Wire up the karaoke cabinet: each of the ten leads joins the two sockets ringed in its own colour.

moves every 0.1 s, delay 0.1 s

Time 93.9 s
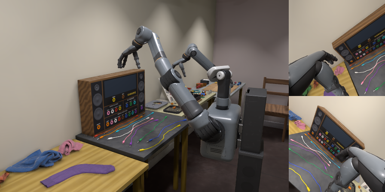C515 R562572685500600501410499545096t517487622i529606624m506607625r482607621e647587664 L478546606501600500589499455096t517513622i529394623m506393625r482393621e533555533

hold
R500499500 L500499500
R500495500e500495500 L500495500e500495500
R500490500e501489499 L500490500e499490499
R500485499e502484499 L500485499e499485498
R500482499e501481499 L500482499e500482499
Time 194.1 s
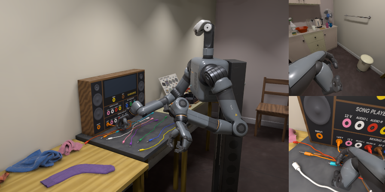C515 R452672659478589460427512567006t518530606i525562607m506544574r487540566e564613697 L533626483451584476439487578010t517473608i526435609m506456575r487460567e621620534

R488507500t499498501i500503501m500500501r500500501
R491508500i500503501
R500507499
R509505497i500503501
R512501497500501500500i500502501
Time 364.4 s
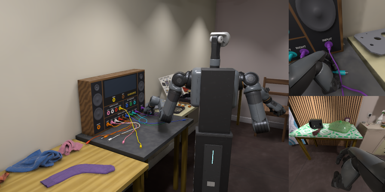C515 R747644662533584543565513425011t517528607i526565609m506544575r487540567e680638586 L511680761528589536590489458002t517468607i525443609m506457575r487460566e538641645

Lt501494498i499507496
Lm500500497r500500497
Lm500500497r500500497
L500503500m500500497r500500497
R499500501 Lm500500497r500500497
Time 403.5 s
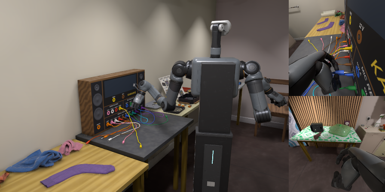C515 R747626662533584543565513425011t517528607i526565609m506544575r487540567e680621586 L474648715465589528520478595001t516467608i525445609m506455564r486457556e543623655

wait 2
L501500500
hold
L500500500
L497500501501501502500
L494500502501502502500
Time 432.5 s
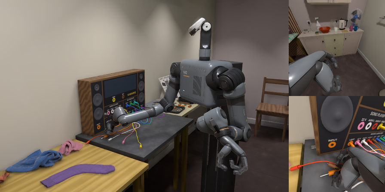C515 R428672637465592481473509596011t517528607i526565609m506544575r487540567e538622649 L580626439466584458412487545011t518473608i526435609m506456575r487460567e625625531

R476498476508487492500
R474500479508487492500
R471502483508487493500
R470503487509487494500e465483486
R470504490509487494500
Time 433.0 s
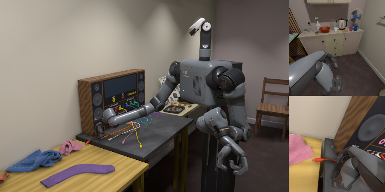C515 R415672625483598490451500587011t517528607i526565609m506544575r487540567e520616641 L580626439466584458412487545011t518473608i526435609m506456575r487460567e625625531

R475503497507490495500
R482503501505493497500
R489503502503495499500
R494501502502497500500
R497500501501498500500
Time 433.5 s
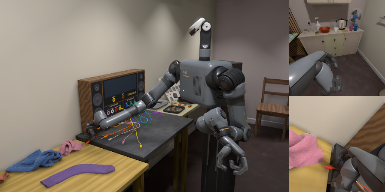C515 R403674624492600500437495577011t517528607i526565609m506544575r487540567e507609633 L580626439466584458412487545011t518473608i526435609m506456575r487460567e625625531

hold
R500501500
hold
hold
hold
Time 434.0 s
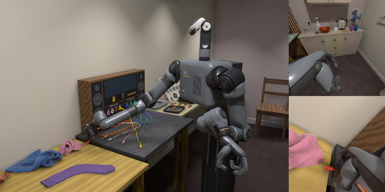C515 R402674624492600501436494576011t517528607i526565609m506544575r487540567e506608633 L580626439466584458412487545011t518473608i526435609m506456575r487460567e625625531

R498504499500500499500
R495507497501501498500
R494510496502501498500
R495511498502501499500
R497511499501501499500
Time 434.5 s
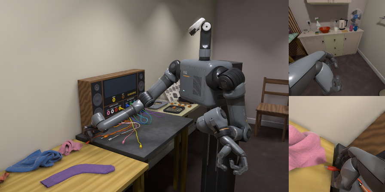C515 R400678623494600503436494577011t517528607i526565609m506544575r487540567e503605628 L580626439466584458412487545011t518473608i526435609m506456575r487460567e625625531

R499509501501501499500
R501505501
hold
R500500500
Rt501502500i500497500
Rt500504500i499495500
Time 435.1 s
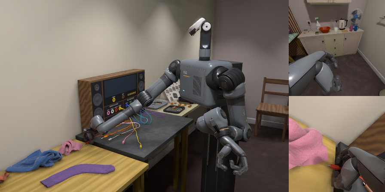C515 R400681623495600504437494577011t517528607i526565609m506544575r487540567e501603622 L580626439466584458412487545011t518473608i526435609m506456575r487460567e625625531

hold
Rt500503500i500495500
Ri499495500
Rt500502500i499495500
Rt500498500i500499500
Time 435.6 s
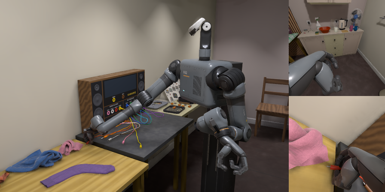C515 R400681623495600504437494577003t517532608i525558609m506544575r487540567e500603622 L580626439466584458412487545011t518473608i526435609m506456575r487460567e625625531

Rt501501499i500498498m500500499r500500499
Rt501504498i500496497m500500497r500500497
Rt501506497
Rm500500497r500500497
Rt501506498i500495498m500500497r500500497
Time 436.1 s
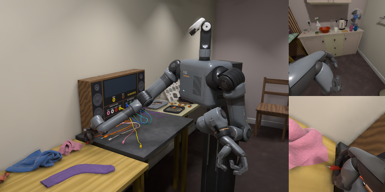C515 R400681623495600504437494577002t517532607i525556608m506544573r487540565e500603622 L580626439466584458412487545011t518473608i526435609m506456575r487460567e625625531

Rm500500497r500500497
Rm500500497r500500497
Ri499494498m500500497r500500497
R500499500t501507498i499493497m500500497
R501494499t502511496i499490495m500500497r500501498
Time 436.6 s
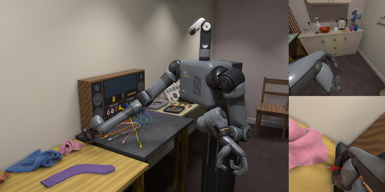C515 R400681623495600504437494577001t517533607i525556609m506544568r487540560e501603622 L580626439466584458412487545011t518473608i526435609m506456575r487460567e625625531

R502487498500501500500t502511495i499490494m500500497r500501498
R505477498499504500500t503512495i499489494
R507466496497508501500m500501498r500501499
R508457496496513502500
R510453495495516503500
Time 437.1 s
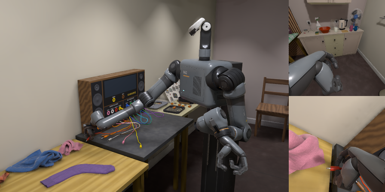C515 R402671622495600502442495581000t516533607i525555609m506544564r487542557e504606628 L580626439466584458412487545011t518473608i526435609m506456575r487460567e625625531

R514452497495518503500
R518453500495518503500
R525458507495518503500e511508511
R532466514495518504500
R538477521495518504500
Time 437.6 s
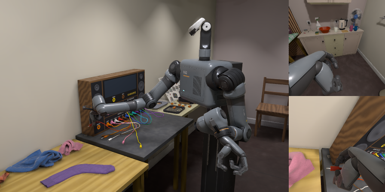C515 R409648621488599495468500595000t516533607i525555609m506545563r487542557e508609633 L580626439466584458411487545011t518473608i526435609m506456575r487460567e625625531

R542486526496518504500
R542494528497518504500
R541499529497517504500
R542500529497518505500e535514511
R542500529497518505500e536512510
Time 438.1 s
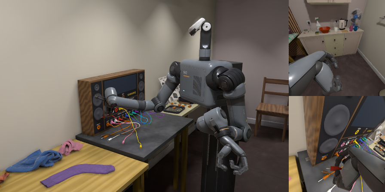C515 R432638636476597493503508600000t516533607i525555609m506545563r487542557e524619640 L580626439466584458412487545011t518473608i526435609m506456575r487460567e625625531

R542501530498518505500e537512502
R542501530498518505500e538512493
R542501529499518506500e538510491
R541501529500518506500
R539502532500518506500
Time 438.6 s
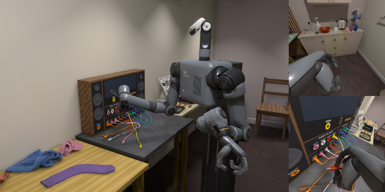C515 R455638653463593499535515592000t516533607i525555609m506545563r487542557e545625641 L580626439466584458412487545011t518473608i526435609m506456575r487460567e625625531

R534504535500518506500
R520508539500517506500
R503512542501517506500e501499505
R484515538502518505500e481499506
R469516532502517505500e466498503
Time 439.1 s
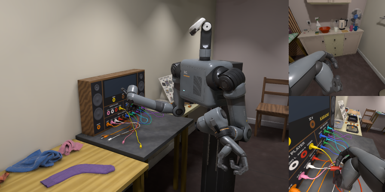C515 R468641674454588512561522576000t516533607i525555609m506545563r487542557e557626641 L580626439466584458412487545011t518473608i526435609m506456575r487460567e625625531

R465515526502514505500e464496502
R470511521502510504500e468495501
R479506514501506502500e476496496
R486503509e483497493
R491501505t505512495r500501499e490498495
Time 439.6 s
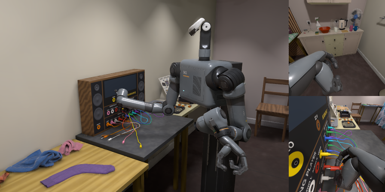C515 R452647688452584526576525560000t516533607i525555609m506545563r487542557e540624641 L580626439466584458412487545011t518473608i526435609m506456575r487460567e625625531

R495500502
R497500501
hold
hold
hold
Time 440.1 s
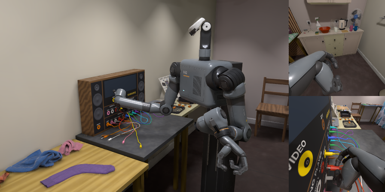C515 R450648690452584526576525560000t516533607i525555609m506545563r486543556e537624640 L580626439466584458412487545011t518473608i526435609m506456575r487460567e625625531

hold
R498501502500501501500
R496502505501502502500
R495501505
R496500503t502512495i499489493
R496500503
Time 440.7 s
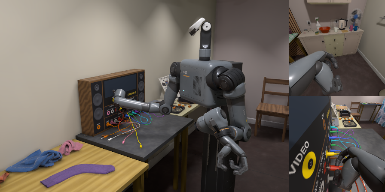C515 R448648691451583527576526559000t516533607i525555609m506545563r486543556e536623640 L580626439466584458412487545011t518473608i526435609m506456575r487460567e625625531

R497500503
R498498502501500502500
R498497501502500503500
R498497501502500504500
R498496501503500504500
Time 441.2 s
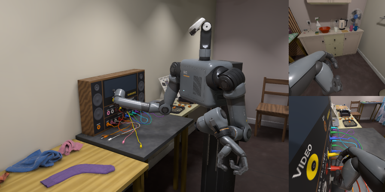C515 R447647692448581529576527559000t515534607i525555609m506545563r486543556e536623640 L580626439466584458412487545011t518473608i526435609m506456575r487460567e625625531

R498496501502499503500
R498498501501499502500
hold
hold
hold
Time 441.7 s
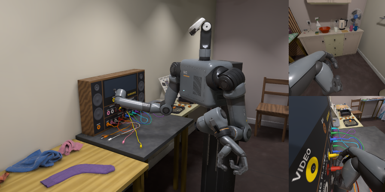C515 R447646693445578531575529560000t514534607i525555609m506545563r486543556e537624640 L580626439466584458412487545011t518473608i526435609m506456575r487460567e625625531

hold
hold
hold
hold
hold
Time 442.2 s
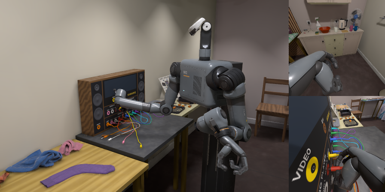C515 R447646693445578531575529560000t514534607i525555609m506545563r486543556e537624640 L580626439466584458412487545011t518473608i526435609m506456575r487460567e625625531

hold
hold
R498499500500502500500t505514494i499486492
R496499500501504501500t506521489i498481487m500500501r500500501
R494499500501504501500t506522488i498480485
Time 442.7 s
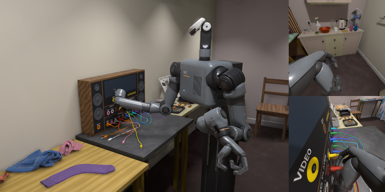C515 R446646693446577532576529558000t514534607i525555609m506545563r486543556e537623640 L580626439466584458412487545011t518473608i526435609m506456575r487460567e625625531

R493499500501504501500i499479485e490498493
R493499500501505502500e488498490
R493499500501505502500e489498491
R493500500501504501500
R493500501501504501500
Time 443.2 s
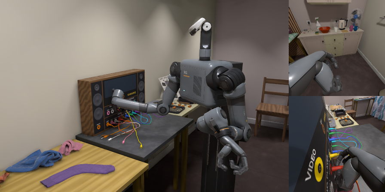C515 R444646693447576539581530551000t512537606i525555609m506545564r486543557e532623637 L580626439466584458412487545011t518473608i526435609m506456575r487460567e625625531

R491500502500503501500
R491500501500502501500
R490500501 L499500500
R490500502e492497495
R490500502e492497492
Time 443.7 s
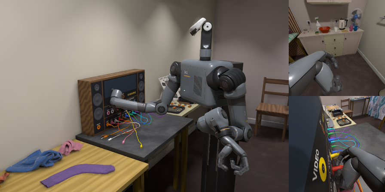C515 R443646694448575542583531547000t512538606i525555609m506545564r486543557e529621636 L580626439466584458412486545011t518473608i526435609m506456575r487460567e625625531

Re492497494
hold
hold
R495500500m500500499r500500499
R500500499t508512494i499485489m500499501r500499501
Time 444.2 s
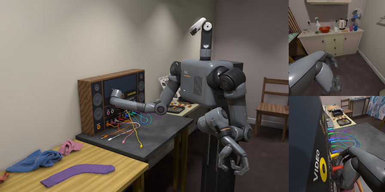C515 R443646694448575542583531547000t511538605i525555609m506545564r486543557e528621633 L581626439466584458412486545011t518473608i526435609m506456575r487460567e625625531

R500500499t505501499i500498496m500499505r500499505
R500499499t504492501i501508499m500498509r500498509
R499497499t504491502i501509500m500499508r500498507
R500495499t505491502i501508500m500501508r500499506
R502494499t502496501m500501507
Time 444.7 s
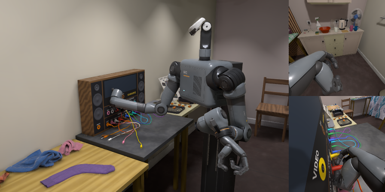C515 R443645693448575541582531548007t516530607i525563609m506543572r487541565e529622633 L580626439466584458411487544011t518473608i526435609m506456575r487460567e625625531

R506491498t501499500i500501500 L498499501
R513487493500498499500i500499500m500499500r500500499
R520485487500496498500m500500498r500500499
R527485481499492498500m500500497
R530487476498487498500 L502501500
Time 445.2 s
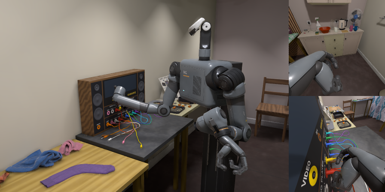C515 R450638689447575539580530552011t517527608i526565609m506544576r487540567e533623631 L580626439466584457411487545011t518473608i526435609m506456575r487460567e625625531

R525494470497485498500e537508490 L501500500
R518501465496484499500e535506497
R507507462495483499500e530504502
R499513460495483498500e523501507
R492516461496484498500e515500509 L500500500
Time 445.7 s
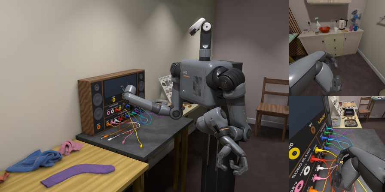C515 R460638670441579516562532572011t517527608i526565609m506544575r487540567e552627628 L580626439466584458412487545011t518473608i526435609m506456575r487460567e625625531

R488518461496484498500e508500504
R486519462498483496500e502500502
R484519463500484496500e497499514
R482520465502484496500e492498528
R481523468504484495500e485496532
